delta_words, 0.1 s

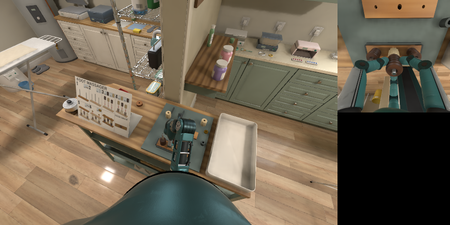R 25 697 341, 0 100 0, 60 -1 -80, 30, tips 0 -22 152, 21 12 152, -21 12 152. Base. Camera 816, 0 79 61, 100 0 0

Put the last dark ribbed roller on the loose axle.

R down 6 away 1 tipaway 0 close 14t500522489i472484483m528484483
